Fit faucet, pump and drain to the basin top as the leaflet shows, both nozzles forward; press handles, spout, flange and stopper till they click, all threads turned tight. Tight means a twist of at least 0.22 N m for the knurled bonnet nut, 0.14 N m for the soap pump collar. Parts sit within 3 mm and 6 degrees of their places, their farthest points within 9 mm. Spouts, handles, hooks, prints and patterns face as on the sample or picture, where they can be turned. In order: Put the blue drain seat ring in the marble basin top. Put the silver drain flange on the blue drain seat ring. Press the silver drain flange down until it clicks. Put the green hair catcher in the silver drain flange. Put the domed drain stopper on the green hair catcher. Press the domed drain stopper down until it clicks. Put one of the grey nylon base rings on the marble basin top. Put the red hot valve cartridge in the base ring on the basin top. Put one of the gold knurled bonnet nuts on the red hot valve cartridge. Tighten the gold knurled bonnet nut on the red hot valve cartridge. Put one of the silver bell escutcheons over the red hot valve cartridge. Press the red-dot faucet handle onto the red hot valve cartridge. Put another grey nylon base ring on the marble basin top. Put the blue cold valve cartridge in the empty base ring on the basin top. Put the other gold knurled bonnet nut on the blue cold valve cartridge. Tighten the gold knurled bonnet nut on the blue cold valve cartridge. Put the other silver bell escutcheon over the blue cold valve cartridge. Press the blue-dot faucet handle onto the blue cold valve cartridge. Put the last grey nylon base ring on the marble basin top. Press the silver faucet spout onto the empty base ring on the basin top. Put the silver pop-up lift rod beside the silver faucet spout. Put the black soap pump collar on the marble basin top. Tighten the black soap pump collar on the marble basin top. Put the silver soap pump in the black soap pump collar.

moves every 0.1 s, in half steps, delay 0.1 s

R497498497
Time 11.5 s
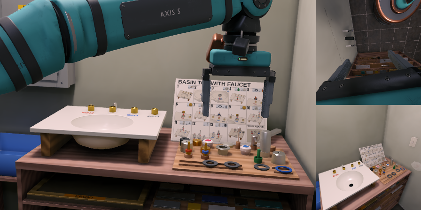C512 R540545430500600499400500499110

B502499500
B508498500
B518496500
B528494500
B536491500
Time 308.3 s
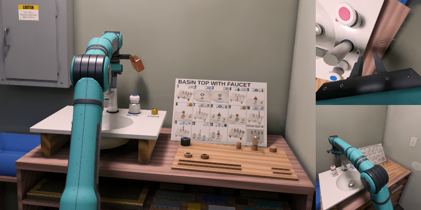C512 R449578677501600503457498590038

R485496543506544493500
R487498542505544491500
R485500538505546491500
R487500538503544492500
R488506535503544492500
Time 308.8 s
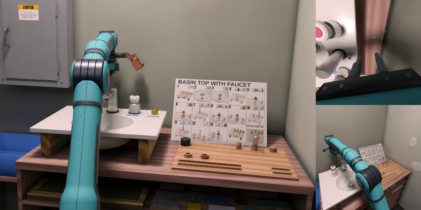C512 R446578686508600505488496599038

R489506532503544492500
R491512530503544492500
R492516527503544492500
R493522525501544493500
R494530522501544491500
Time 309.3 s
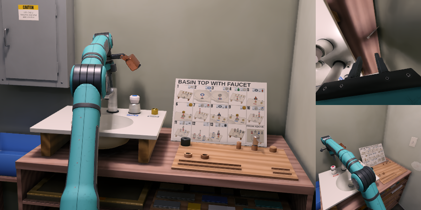C512 R444580693514599504519493598038

R493544520500538494500
R493560520500530494500
R495576515
R496586512499508498500
R499594507
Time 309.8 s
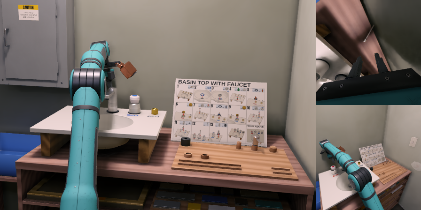C512 R443593698519598500540492591038

R500594504
R499596503
R500590500
R499580498
R499566498
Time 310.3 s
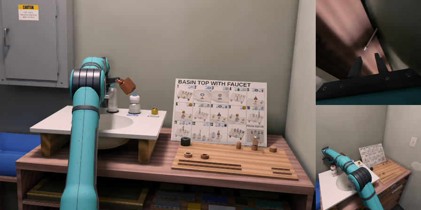C512 R443611699519598500540492591038

R499548498
R499530498
R501516497
hold
hold
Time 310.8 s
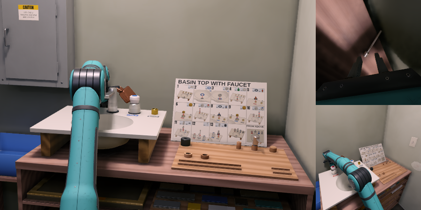C512 R443620699519598500540492591038

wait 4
R499504498
R499510498
R498520496
R500524494
R500526494
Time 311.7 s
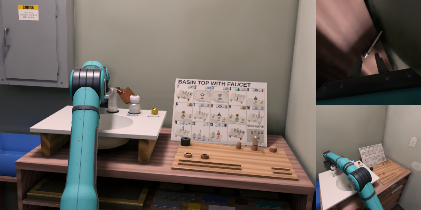C512 R443621699519598500540492591038

R500522496
R499516498
R500510500
hold
hold
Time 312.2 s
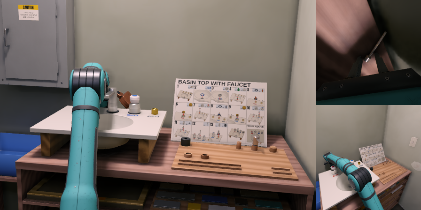C512 R442626698519598500540492591038

R501498497500502500497
hold
R501496497500500500497
hold
R501496497500500500497
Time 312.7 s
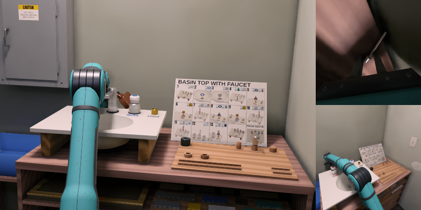C512 R442627698519598500541492591032

hold
R499498498500500500497
hold
R499498498502500499497
hold
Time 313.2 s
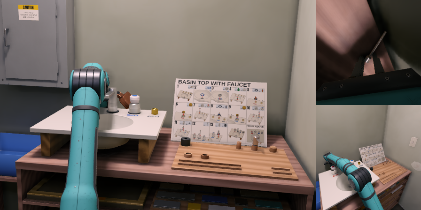C512 R442627698519598500540493591026

R501496497500500500497
hold
R502496499500500500497
hold
hold
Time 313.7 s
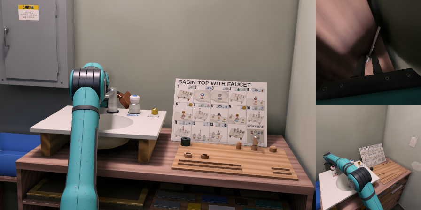C512 R443626698519598500541492591020

R499498498500500500496
R499498498500500500509
R499498498500500500509
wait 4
R502496499500500500506
R501494497
R501488497501498502500
R500482496501496502500
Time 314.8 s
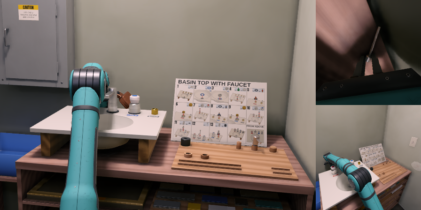C512 R443626698520598500541492591019

R500472494498490501500
R498468490496484502500
R497468486496480502500
R498472486496480502500
R500480489498486501500
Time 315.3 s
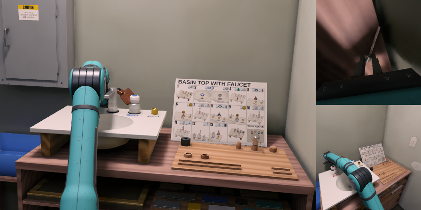C512 R442622697518598500532494594019

R500490494498492501500
hold
hold
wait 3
R501490497
R503482497
